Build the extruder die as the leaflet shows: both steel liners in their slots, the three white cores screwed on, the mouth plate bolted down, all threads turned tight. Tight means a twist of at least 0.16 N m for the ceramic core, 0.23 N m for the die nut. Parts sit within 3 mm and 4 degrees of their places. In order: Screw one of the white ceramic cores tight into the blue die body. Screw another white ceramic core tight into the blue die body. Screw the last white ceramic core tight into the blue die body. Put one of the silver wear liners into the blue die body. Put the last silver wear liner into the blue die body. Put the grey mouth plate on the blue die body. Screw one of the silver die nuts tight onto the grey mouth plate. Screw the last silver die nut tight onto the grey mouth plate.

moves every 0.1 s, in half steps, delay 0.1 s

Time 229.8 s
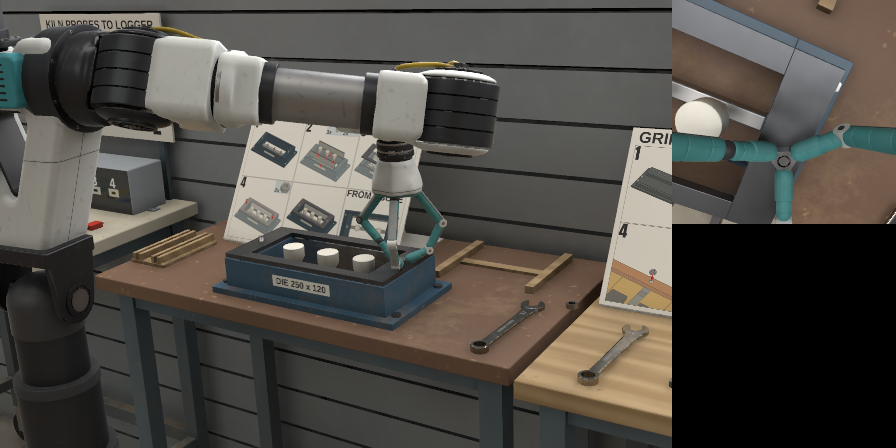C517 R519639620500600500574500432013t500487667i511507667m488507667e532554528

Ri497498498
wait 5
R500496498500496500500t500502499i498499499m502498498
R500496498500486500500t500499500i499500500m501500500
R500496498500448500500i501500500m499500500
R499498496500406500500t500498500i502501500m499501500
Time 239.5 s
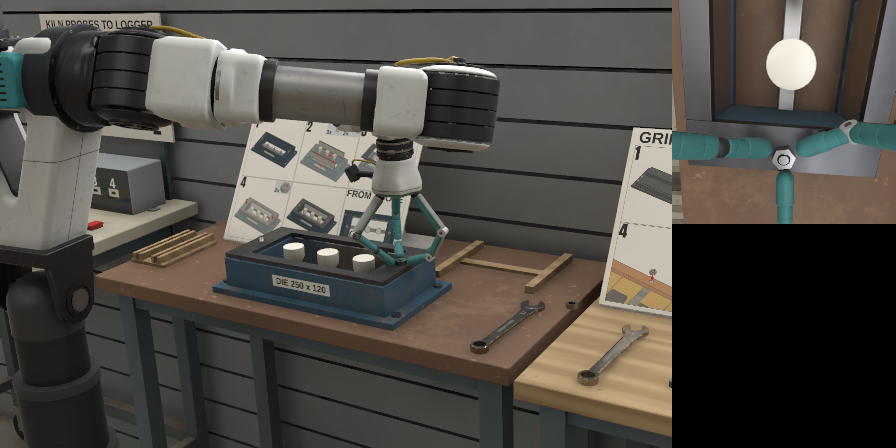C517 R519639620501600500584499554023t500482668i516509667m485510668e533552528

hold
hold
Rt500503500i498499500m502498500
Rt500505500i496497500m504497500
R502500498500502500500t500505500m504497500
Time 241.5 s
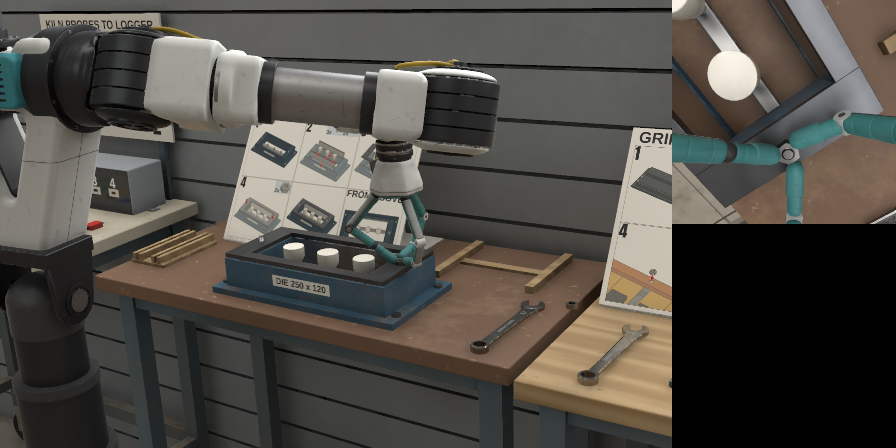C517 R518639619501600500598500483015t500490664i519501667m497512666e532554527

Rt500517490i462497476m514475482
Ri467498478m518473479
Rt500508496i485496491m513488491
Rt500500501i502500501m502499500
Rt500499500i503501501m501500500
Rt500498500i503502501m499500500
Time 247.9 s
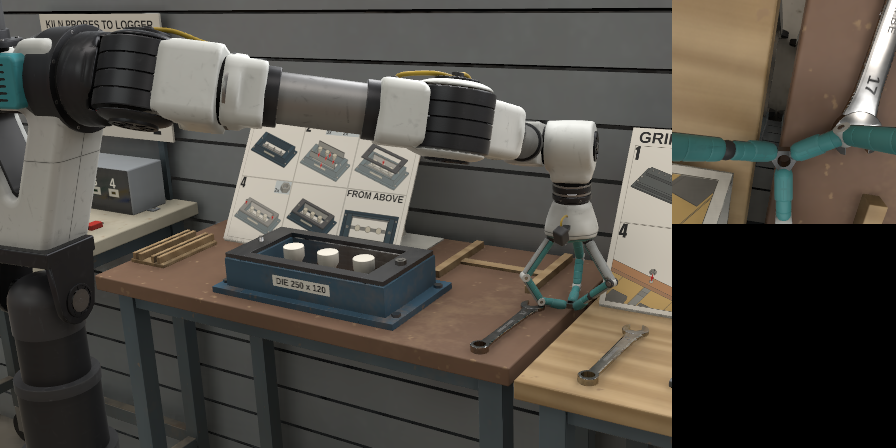C517 R586658607500600499442501581013t500487667i511506667m489506667e532558536

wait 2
R502498498
R502494498
R502484498
R500472498
R500456498
R500430498e503474493
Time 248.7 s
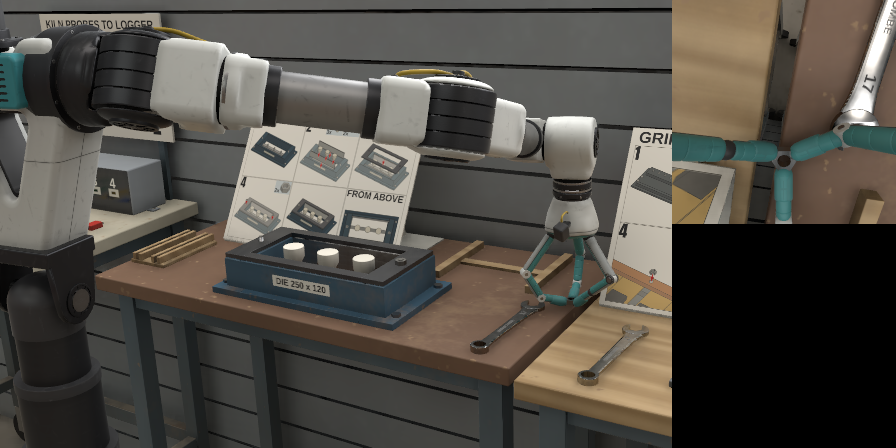C517 R587655607500600499442501581013t500487667i511506667m489506667e532557535

R498402498502498500500e506460487
R484382503500488500500
R462380512500474500500
R430406528500452502500
R400438540500432502500
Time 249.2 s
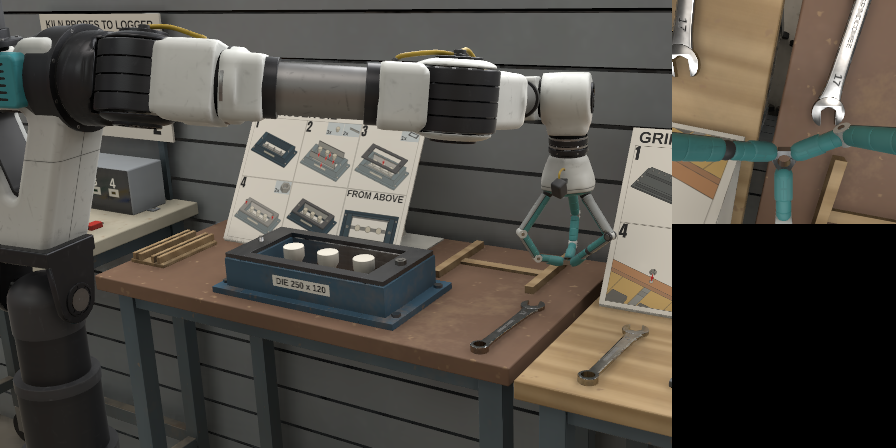C517 R583634609501600500435500576013t500487667i511506667m489506667e533549530

R379470548498418502500
R368488552498410500500
R366498555500408500500
R364500555500406502500e502506532
R364500555500406502500e502506542
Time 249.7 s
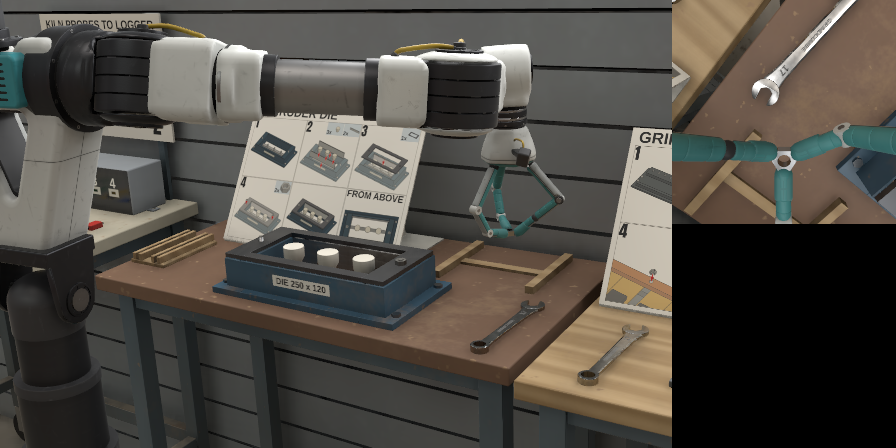C517 R558628619501600500404501527013t500487667i511507667m489506667e533549530

R364500555500406502500e503502546
R364502553500408502500
R364502553500408502500
R366500553500408502500
R366500555500408502500
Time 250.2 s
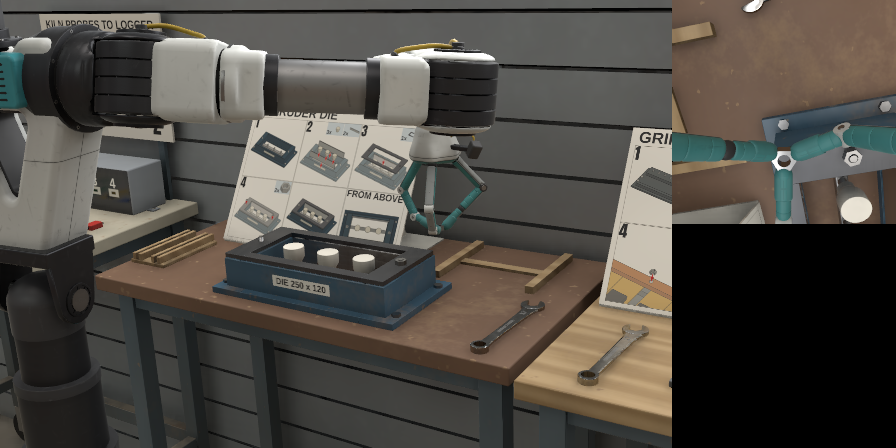C517 R530628631501600500407501462013t500487667i511507667m489506667e533550539

R366502555500408502500
R366502555500408502500
R366500553500406502500e485512601
R364500553500406502500e479508610
R364498555500406500500
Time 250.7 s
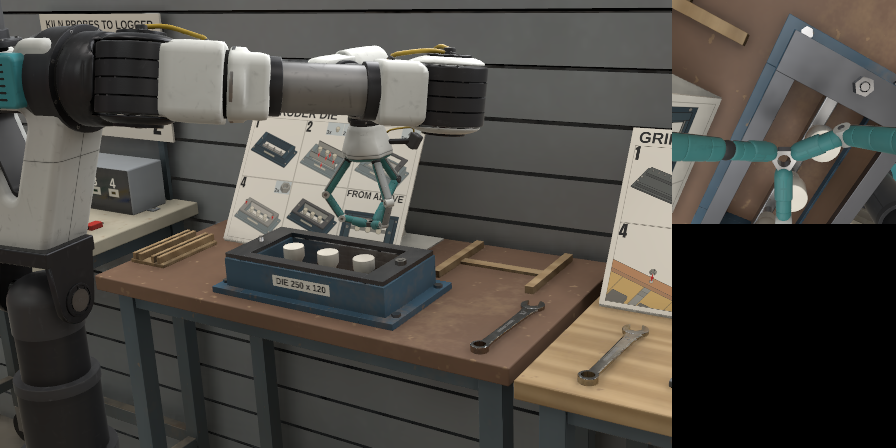C517 R503629643500600500450500413013t500487667i511506667m489506667e532553556

R364500555500408500500
R366500555500408502500
R366500553502408502500
R370500552502410502500
R377502548502416502500
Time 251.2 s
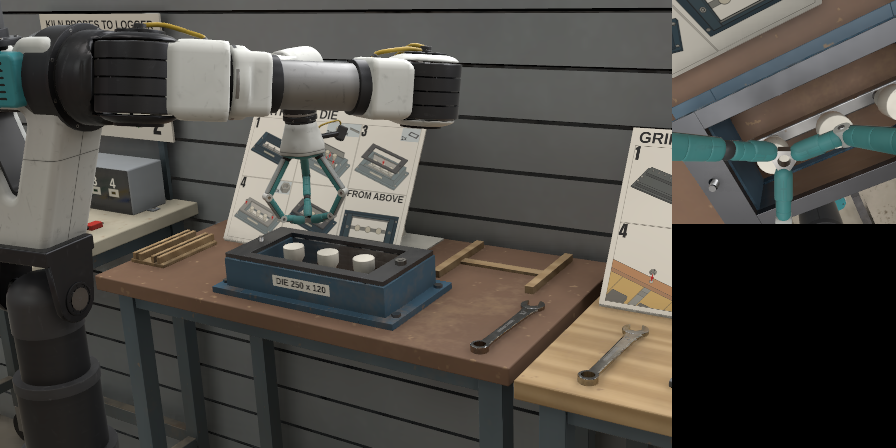C517 R475629655500600500514500401013t500487667i511506667m489506667e524555578

R403512537500434500500
R434520525500454500500
R463520511500474502500
hold
R497504496502496502500
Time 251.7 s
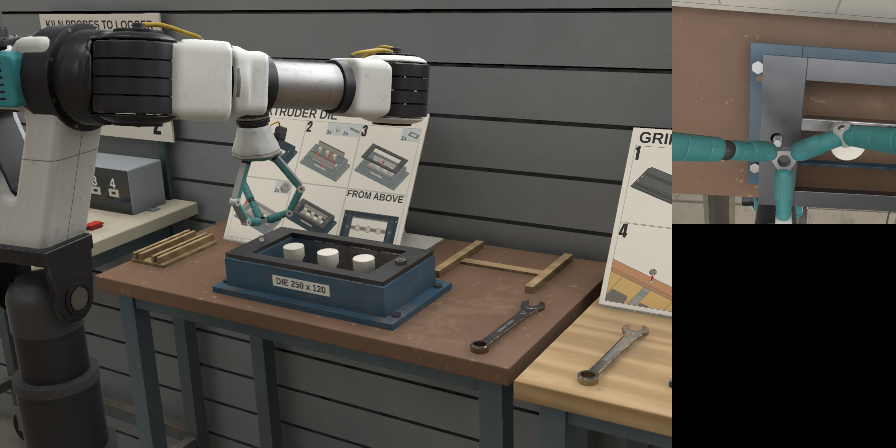C517 R458631662500600499551500414013t500487667i511506667m489506667e518557589

R501500496
hold
R502500498
R502506498e489496518
R500514500
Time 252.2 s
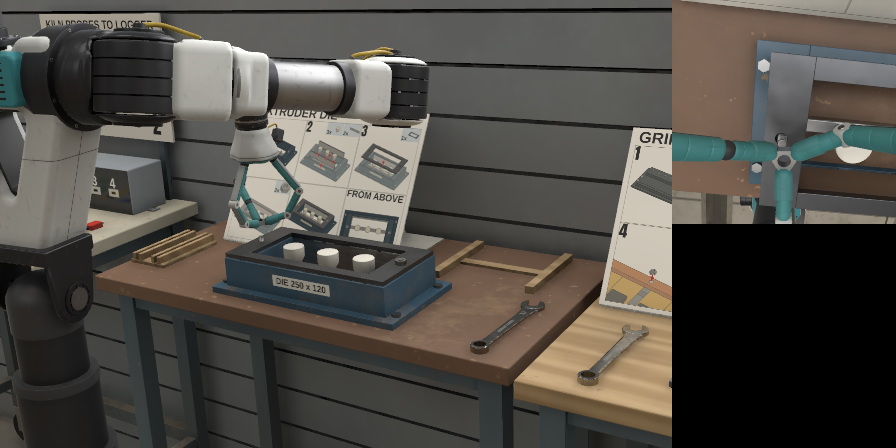C517 R458632662500600500552500414013t500487667i511506667m489506667e518557589

R500524500
R498528500500500500500
R500530498i497497498m504498497
R500530498
R502524498500504500500
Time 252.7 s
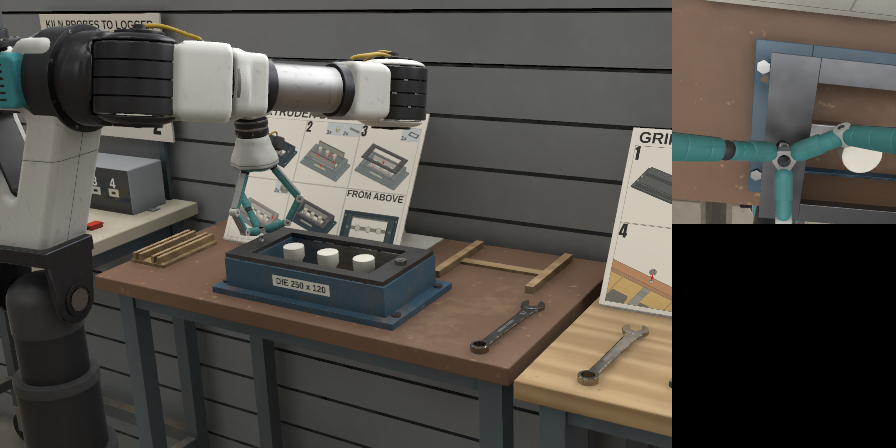C517 R458636663500600500552500414013t500487667i512506667m489506667e517559590

R502514498500510500500
R502506498500522500500
R502504500500538500500
R502504498500564500500
R502504498500596500500
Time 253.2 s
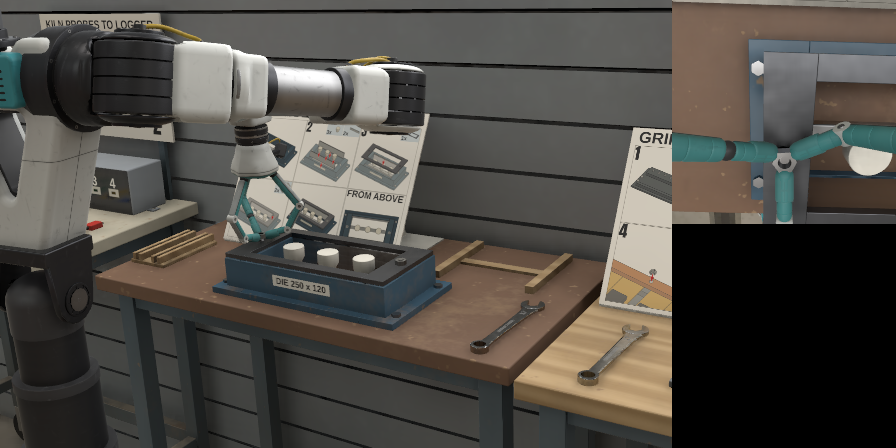C517 R458638663500600500539500408013t500488666i512506666m489507666e517561590

R501504496500622500500
R501504496500636500500
R501504496500642500500i495499499m503496499
R503504495500644500500
R503504495500644500500e485524509
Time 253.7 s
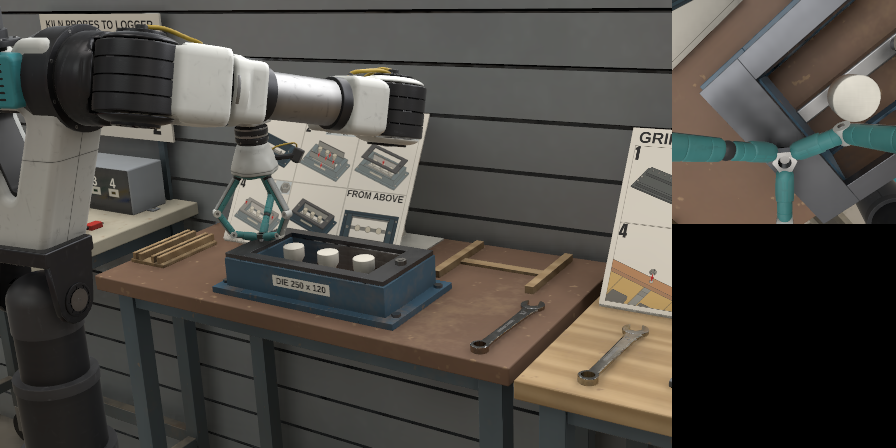C517 R458639663500600500456500410013t500488666i512506667m489507666e516566588

R504504497500644500500
R502504498500644500500
R502504500500644500500
R502504500500644500500
R500504500500644500500
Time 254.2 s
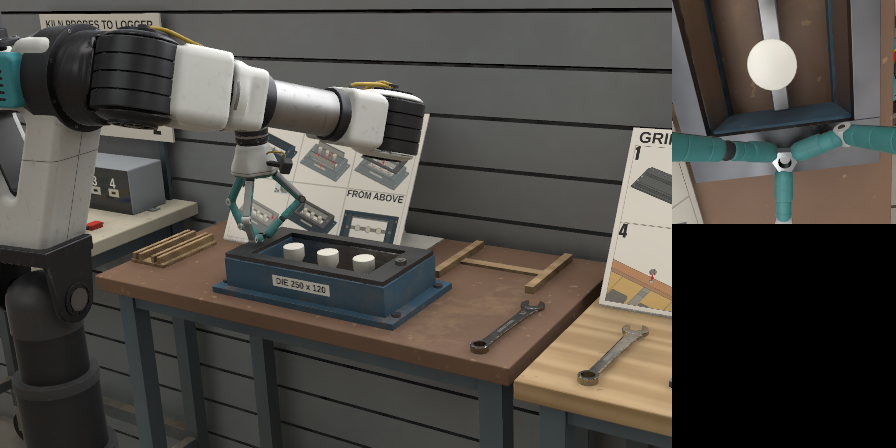C517 R458639662500600500401500489013t500488666i512506667m489506666e515571588

R500504498500644500500
R500502498500644500500e481530508
R502504498500644500500
R502502498500644500500
R502502498500644500500
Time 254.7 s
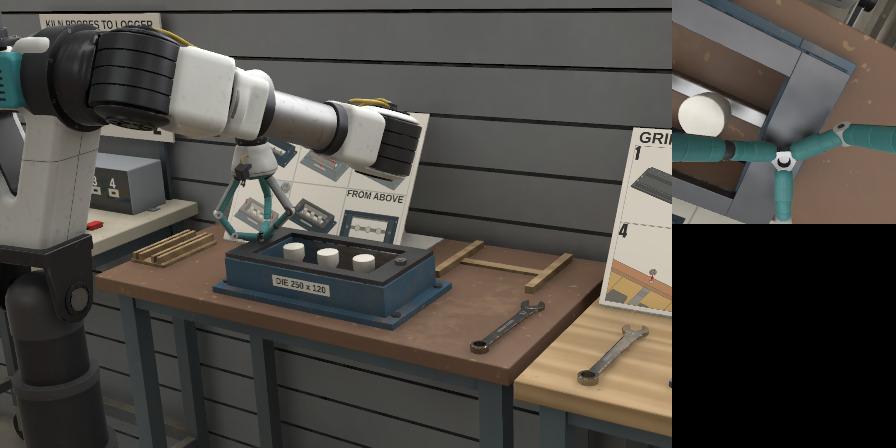C517 R458639663501600500438500578013t500487667i512506667m489506666e512577587

R502502498500644502500e483522509
R502504498500644500500e490506510
R502502498500642500500
R502502498500642500500e492496514
R502502498500644500500e492500512
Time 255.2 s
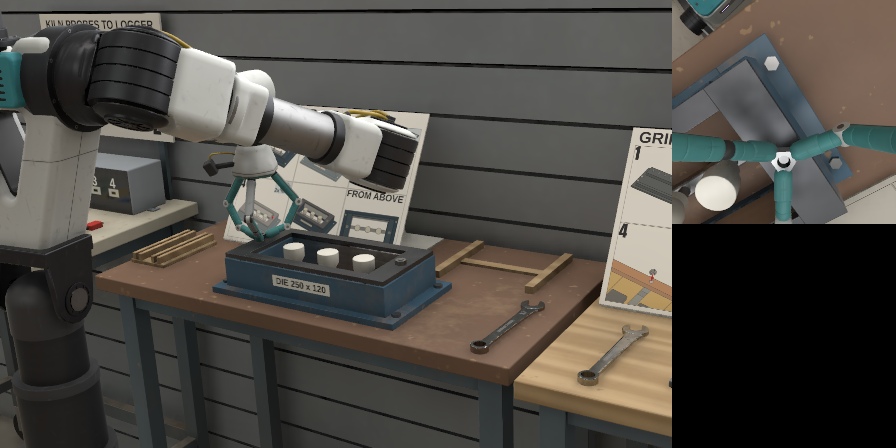C517 R458639662500600500532500595013t500487667i512506667m489506666e511580587

R502502498502644500500e492504510
R502502498502644500500e494498511
R502502498502644500500e492502510
R502502498500644502500
R502502498500620502500
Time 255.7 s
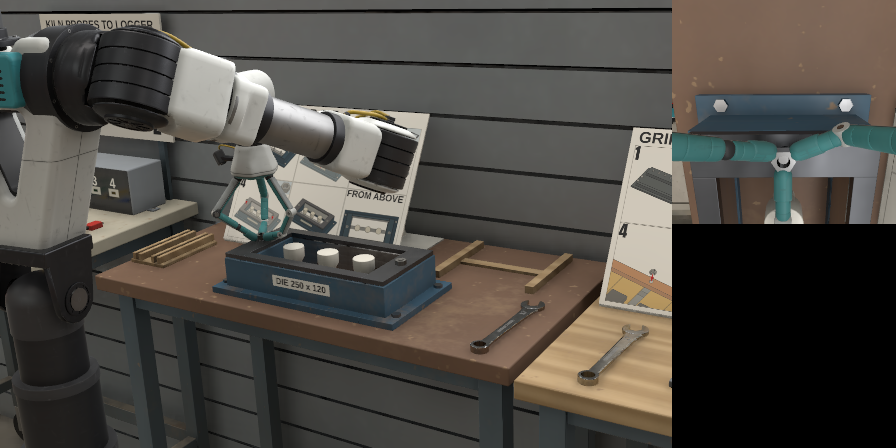C517 R458639663501600500597499523013t500487667i511506667m488506666e511580586

R502502498500578500500
hold
hold
hold
hold
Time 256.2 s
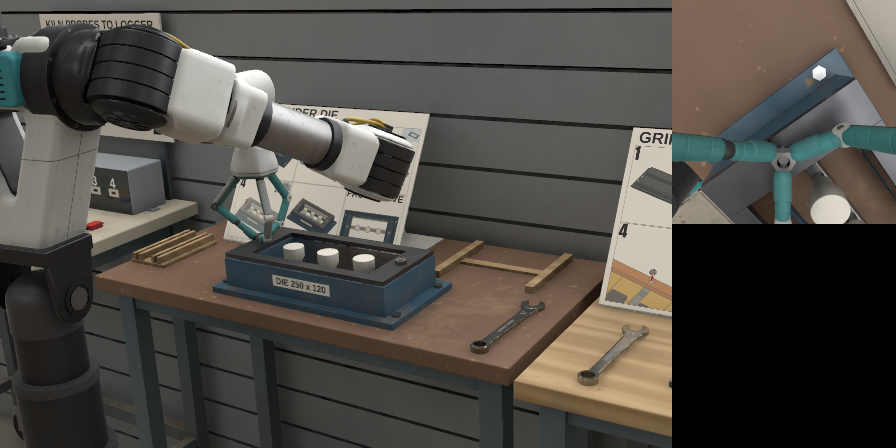C517 R458639663501600500598499480013t500487667i511506667m488506666e510583586

R502502498500496500500t500503499i497499498m503498499
R502502498500486502500t500501500i499500500m501499500
R502502498500448502500t500499500i501500500m499500500
R502502498500406500500t500498500i501500500m499501500e507472515
R502502498500374500500t500498500i502501500m499501500
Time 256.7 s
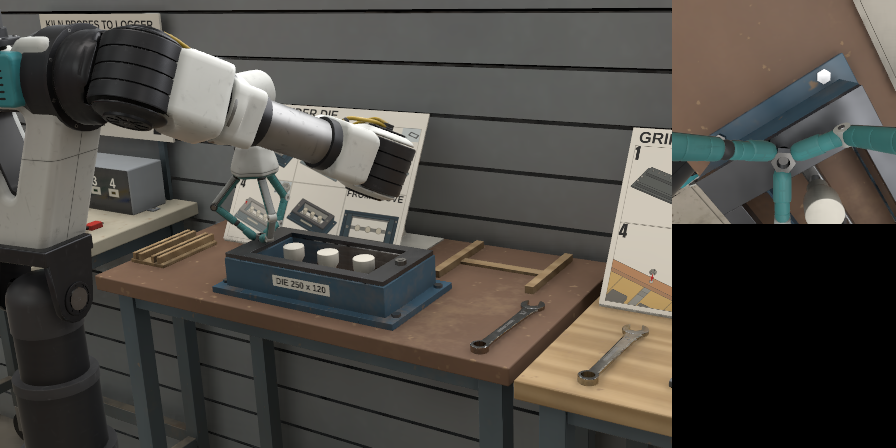C517 R458639663500600500600500503016t500485667i512507667m486506667e511581586

R502500498500360500500t500498500i502501500m498502500
R501500496500356500500t500497500i503502500m498502500
R501500496500354500500i502501500
R501500496498354500500i502501500
R502500498498356500500e504464520
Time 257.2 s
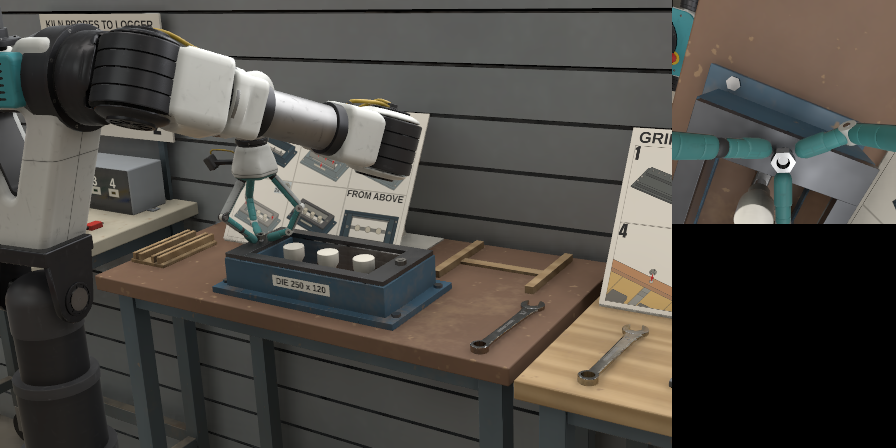C517 R458639662501600500551500586023t500482667i515509667m484508667e514574587

R502498498498356500500m500501500
R502500498500356500500
R502498498500354502500
R500500498500354502500
R501500496500354500500
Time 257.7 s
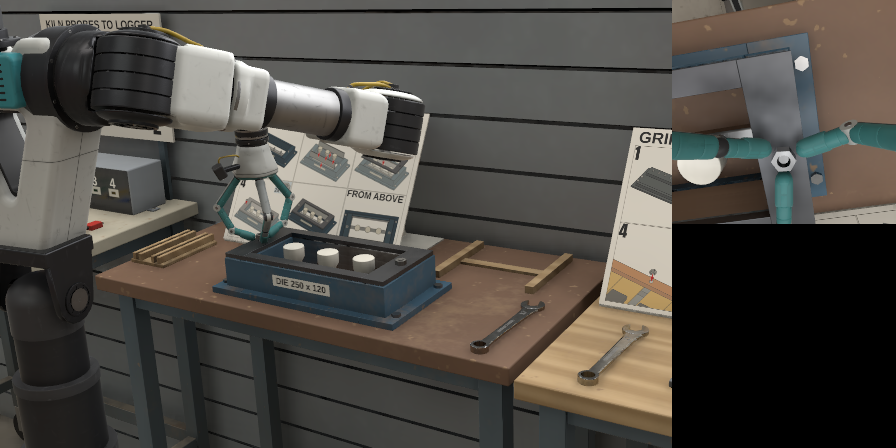C517 R458639663500600500453500588024t500482667i516509667m484509667e516568588

R501500496500354500500e498470519
R502500498500354500500
R502500498500356500500
R502500498500356500500
R501500496500356500500
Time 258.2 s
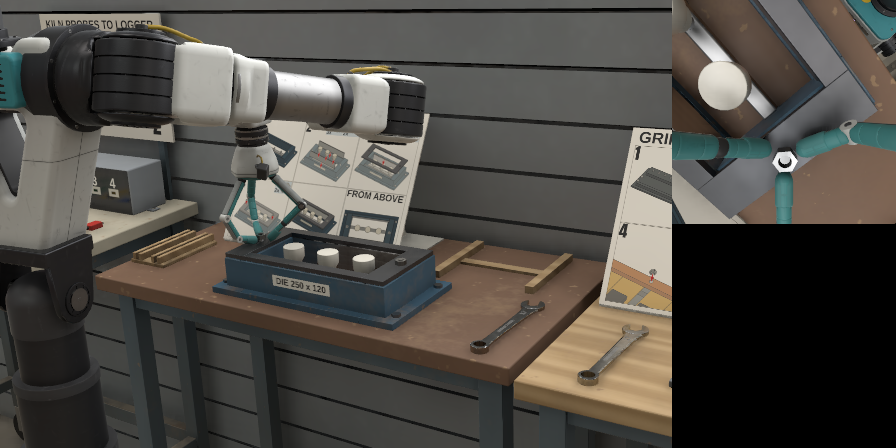C517 R458639663500600500400500506024t500482667i516509667m484509667e517562589

R501498496500354500500
R500500498500354500500e494474520
R502500498500354500500
R500498498500354500500
R501500496500356500500
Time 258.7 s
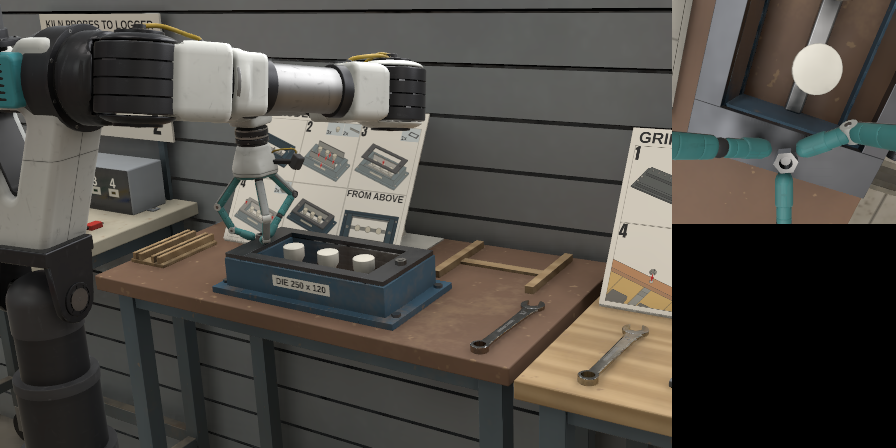C517 R458639663500600500444500417024t500482667i516509667m484509667e517558590

R502498498500356500500
R501500496500356500500
R502500498500362500500e491480518
R501500496500400500500
R501500496500444500500
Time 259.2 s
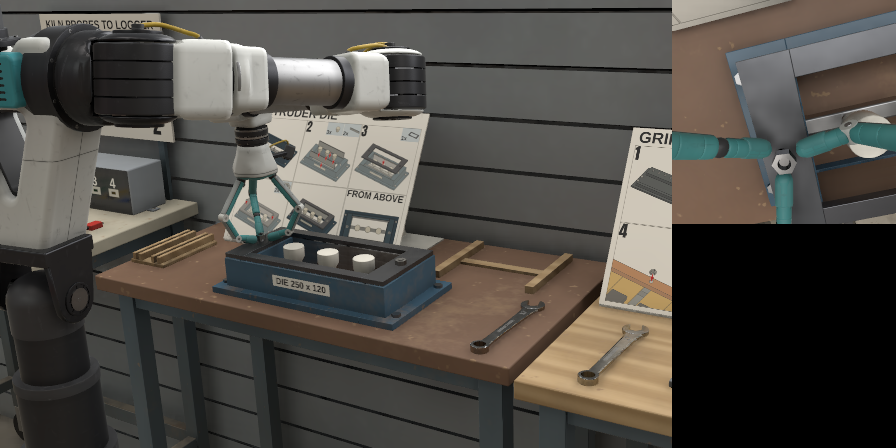C517 R458639663501600500536500407024t500482667i516509667m484509667e518554591

hold
hold
hold
hold
R500500498500502500500t500505500i496498500m504498500
R500500498500506500500
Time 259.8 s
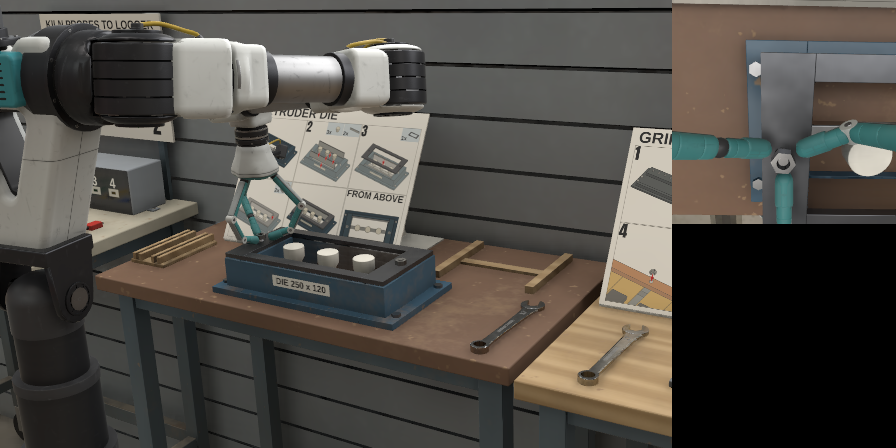C517 R458639662500600500544500410021t500483667i515508667m485509667e518553591

R500500498500514500500t500505500i496498500m504498500
R502500498500530500500t500505500i496498500m504498500
R502500498500566500500t500500501i500500501m500499500
R502500498500602500500t500502498i497499498m503498498
R501500496502626500500t500503497i495498497m504496497
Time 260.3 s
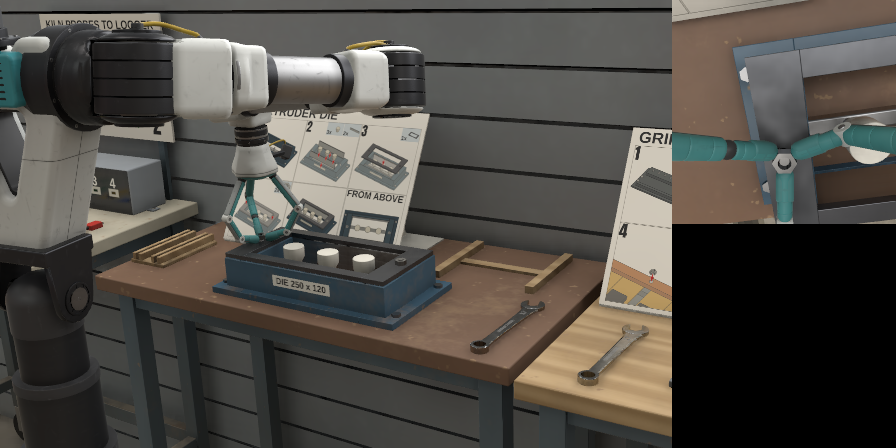C517 R458639663500600500514500401014t500487668i512507668m488508668e517555591

R501500496502638500500e491518508
R501500496502642500500i496498498
R502500498500642500500m504497498
R500500498500642500500
R500498498500642500500i496499498
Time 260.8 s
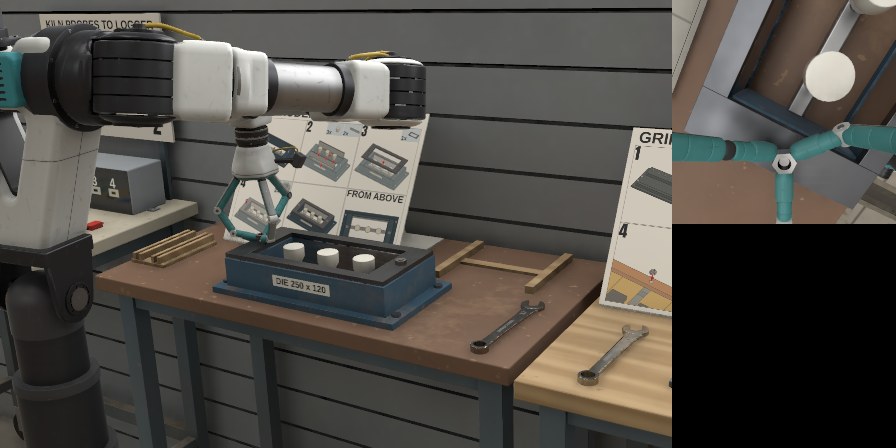C517 R458639662500600500425500433013t500488667i511506667m488507667e517559590

R500500498500644500500e489520508
R502498498500644500500
R502500498500644500500
R502500498500644500500
R500498498502642500500
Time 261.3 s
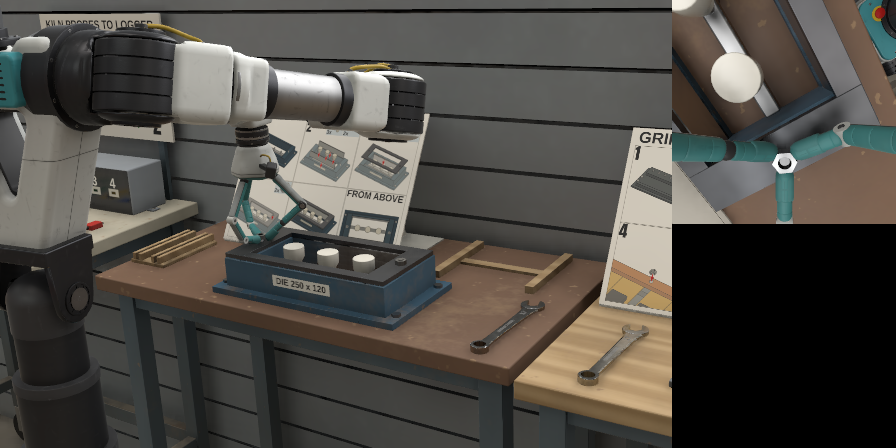C517 R458639662500600500404500528013t500488667i512506667m489507667e517564589

R502498498500642500500
R500498500500642500500e486522511
R502498500500644500500
R502498500500644498500
R502498498500644500500
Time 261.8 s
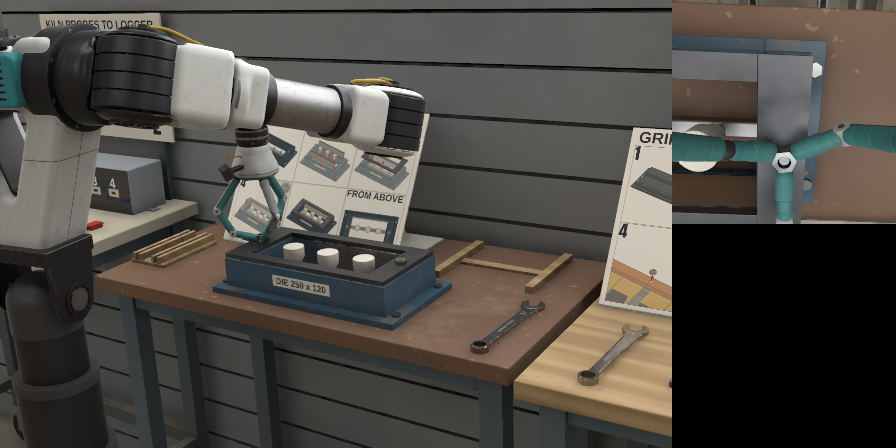C517 R458639662500600500473500596013t500487667i512506667m489507667e515569588

R502498498500644500500
R502498498500642500500e483528507
R502500498500642500500
R502498498500642500500
R502498498500644500500
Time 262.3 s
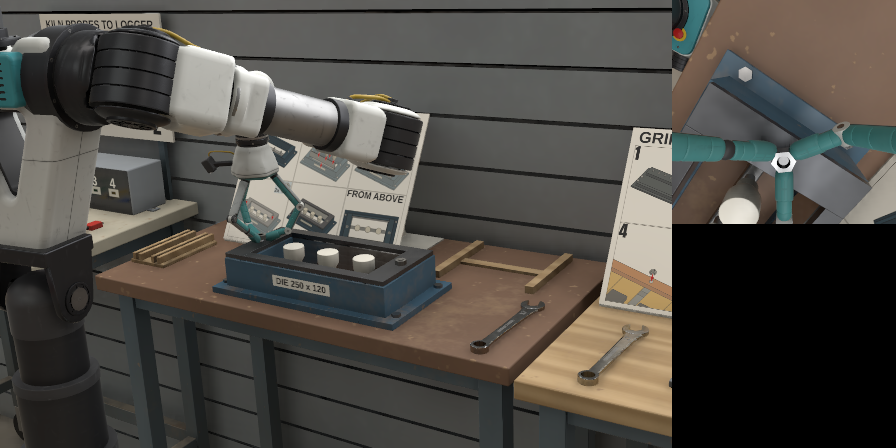C517 R458639662500600500567500574013t500487667i512506667m489507667e513575587

R502498498500644500500e479530508
R502498498502644500500
R502498498502636500500
R502498498500598500500
R502498498500554500500
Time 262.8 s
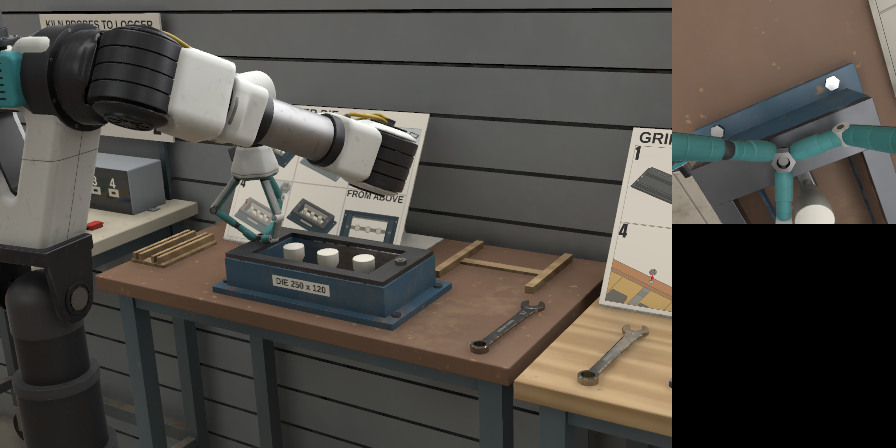C517 R458639663500600500599500489013t500487667i511506667m488507667e510582586

hold
hold
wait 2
R502498498500496500500t500502499i498500499m502499499
R502498498500486500500t500499500i499500500m501500500
R502498498500448500500i501500500m499500500
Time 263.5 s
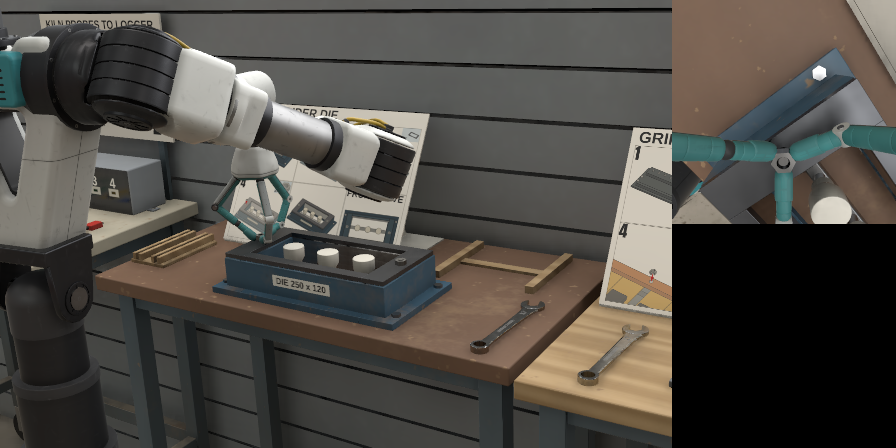C517 R458639663500600500598500481014t500487667i511506667m488507668e510582586

R502500498500406500500t500498500i502501500m499501500e505472517
R501500496500374500500t500498500i503501500m498501500
R501500496498360500500t500497500i503502500m498502500
R501500496498356500500t500497500i503502500m497502500
R502500498498356500500e505464517
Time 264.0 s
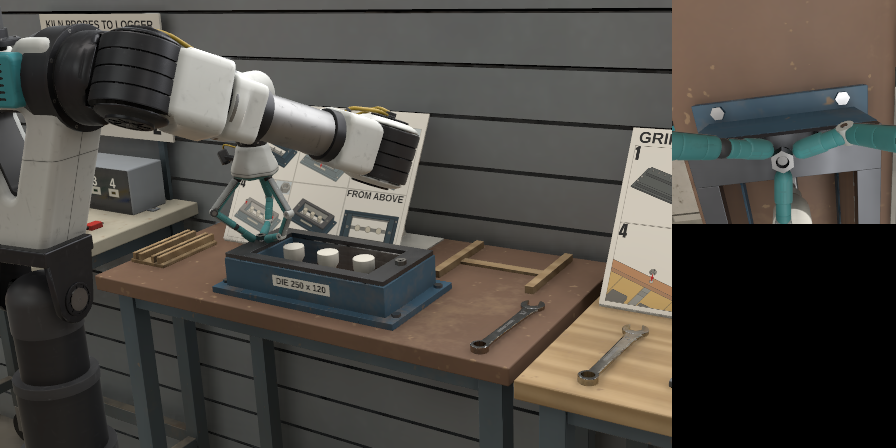C517 R458639663501600500587499550021t500482668i515508667m485509668e513576587

R502500498500356502500
R501500496500356502500m500500499
R499500496500354502500
R499500496500354500500
R502500498500354500500e498470521
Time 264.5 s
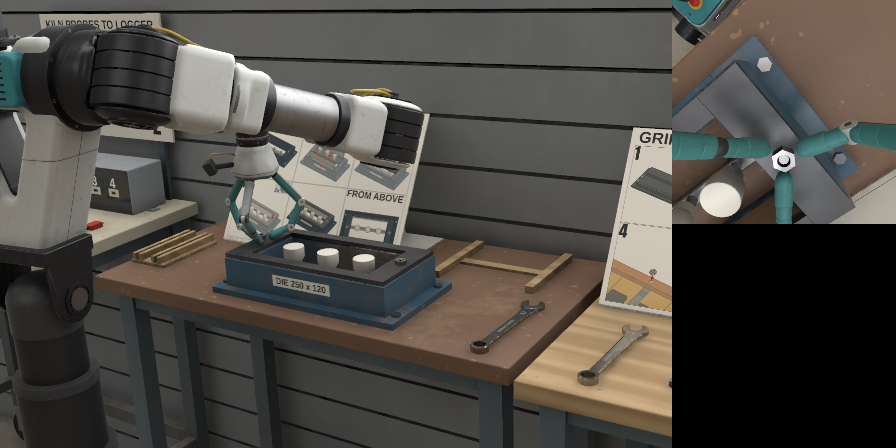C517 R458639663500600500503500600024t500481667i516509667m484509667e515570588

R502500498500354500500
R502500498500356500500
R502500498500356500500
R502500498500356500500
R501500496500354500500e497474517
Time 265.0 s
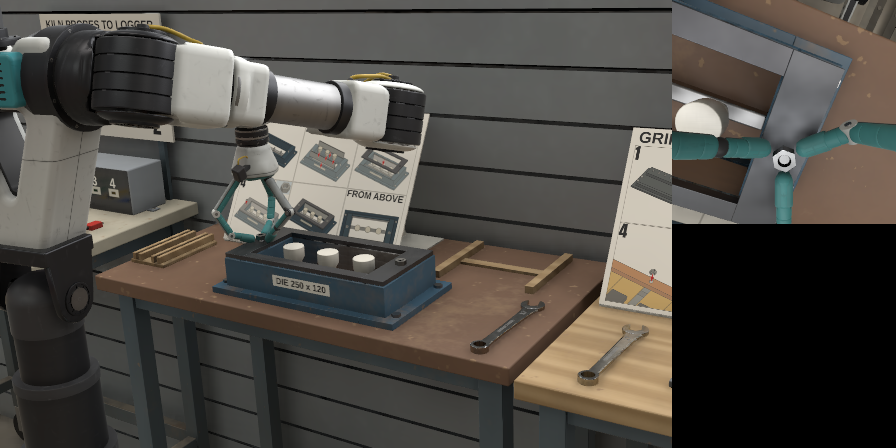C517 R458639663500600500416500554024t500481667i516509667m484509667e516565589

R501498496500354500500
R501498496500354500500
R500498498500354500500
R500500498500354500500
R502500498500356500500e494474520
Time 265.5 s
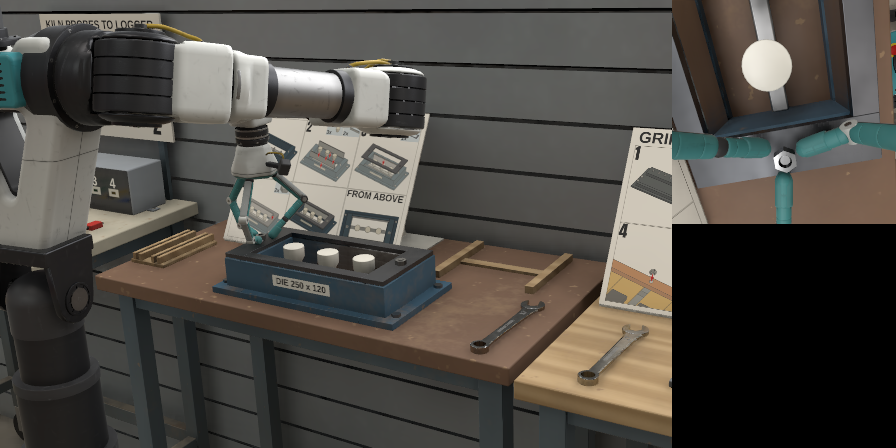C517 R458639663500600500410500456024t500481667i516509667m484509667e517560590

R502500498500356500500
R501500496500356500500
R502500498500354500500
R499500496500354500500
R502500498500362500500
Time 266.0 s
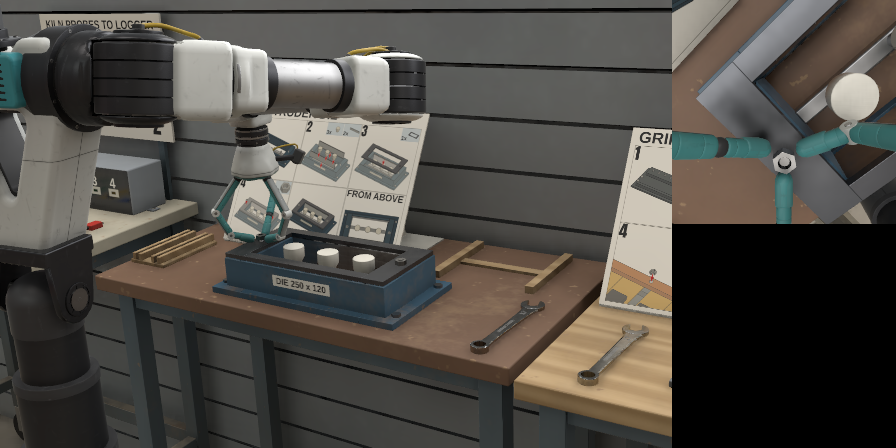C517 R458639663500600500491500400024t500481667i516509667m484509667e518555591

R501500496500400500500
R501500496500444500500
hold
hold
hold
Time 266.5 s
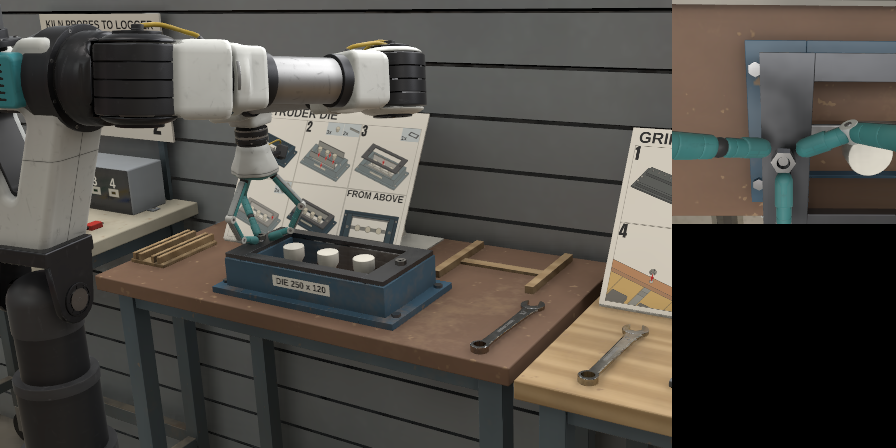C517 R458639662501600500544500410024t500481667i516509667m484509667e518554591

hold
R502500498500502500500t500505500i496498500m504498500
R502500498500506500500
R500500498500516500500t500505500i496498500m504498500
R500500498500530500500t500505500i496498500m504498500e492498512
R502500498500566500500t500501500i499500500m500499500
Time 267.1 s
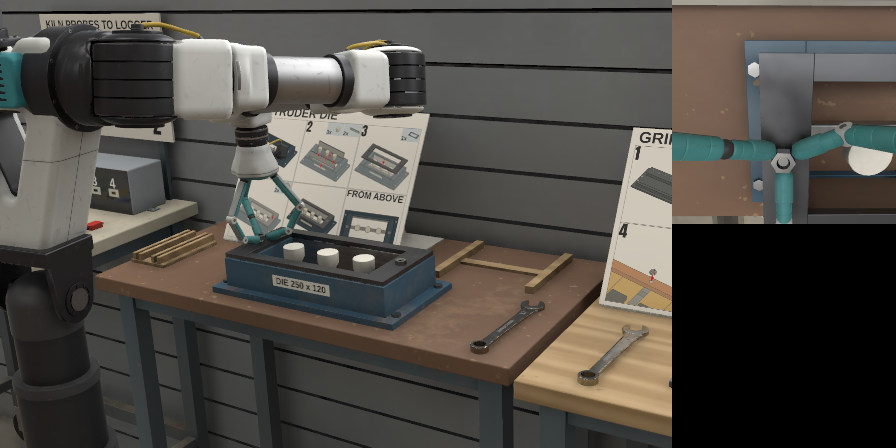C517 R458639663501600500540500408015t500487668i512507667m487508667e517554591

R502500498500602500500t500502498i497498498m503498498
R502500498500628500500i496498497m503497497
R502500498502638500500i497499498m503497498
R501500496502642500500i496499498m503497498e491520508
R500498498502642500500t500502499
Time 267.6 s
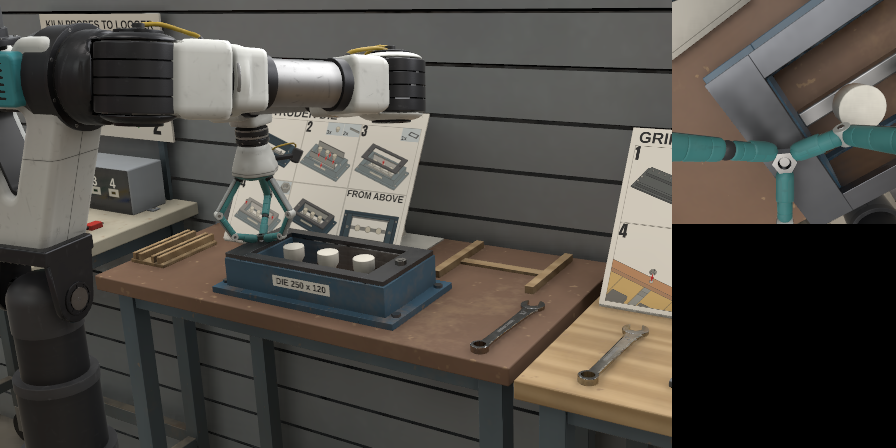C517 R458639663500600500467500406014t500487667i511506667m488508667e517557590

R500498498500642500500i496498498m504497498
R500498498500642500500
R502498498500642500500m503497498
R502500498500644500500e487522509
R502498498500644500500t500503498
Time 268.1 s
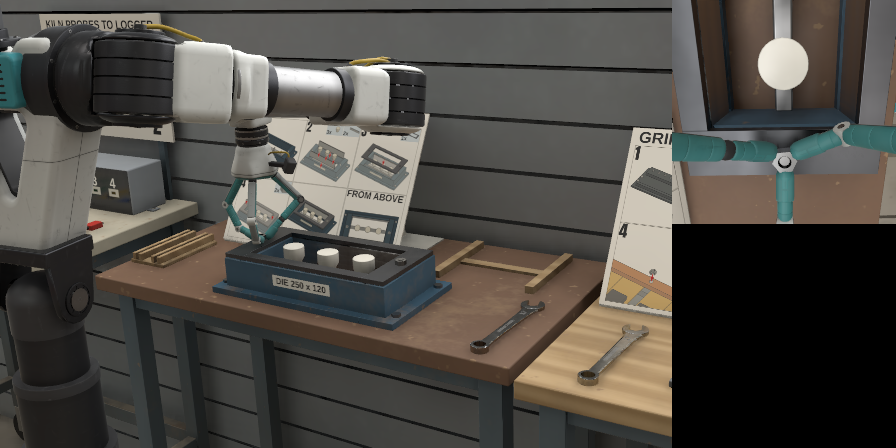C517 R458639662500600500403500478013t500487667i512506667m489507667e517562589

R502498498500644500500
R502498498500644500500
R502498498500642500500
R502498500500642500500e486522511
R502498500500642500500
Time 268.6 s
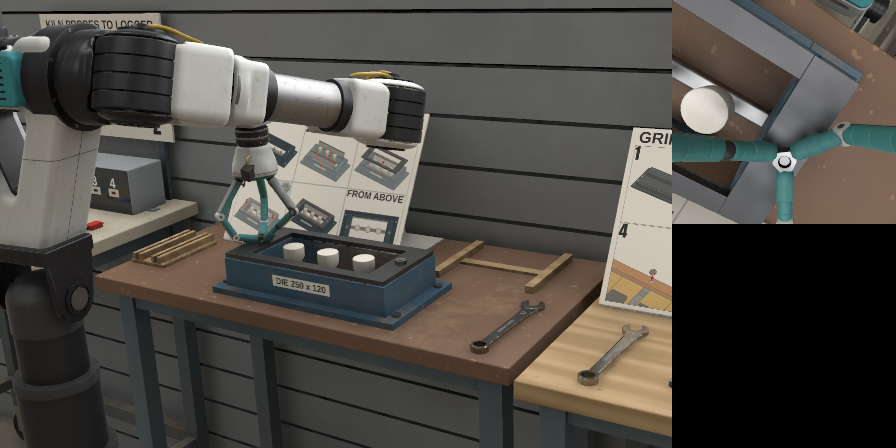C517 R458639662500600500429500571013t500487667i512506667m489507667e516567588

R502498498500644500500i495499497m502497498
R502498498500644500500
R502498498500644500500
R502498498500642500500e483526509
R502498498500642500500
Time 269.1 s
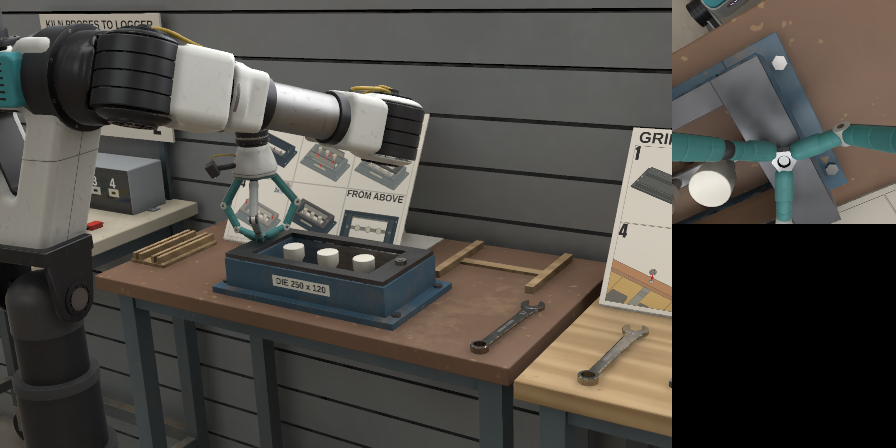C517 R458639662500600500523500597013t500487667i512506667m489507667e514572587

R502498498500642500500
R502498498500644500500
R502498498500644500500
R502498498500644498500e479530508
R502498498500636498500
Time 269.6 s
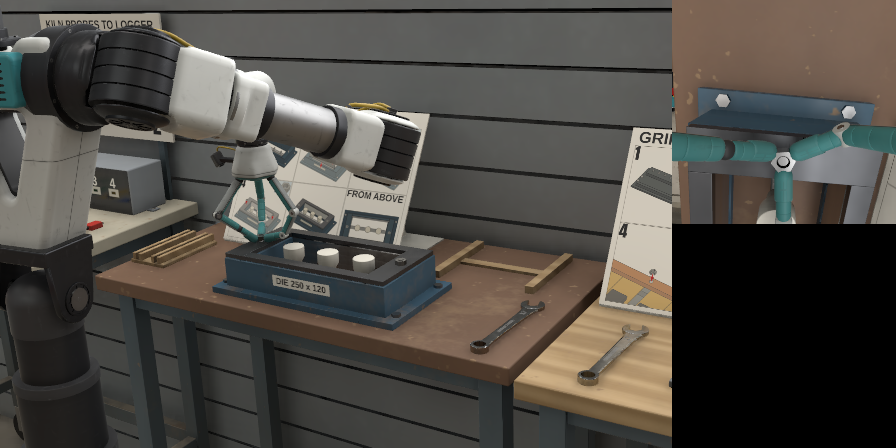C517 R458639663500600500595500533013t500487667i511506666m488506667e512579586

R502498498500598500500
R502498498502554500500
Rt500503499i497500499
Rt500502499i498500499
Rm502499499
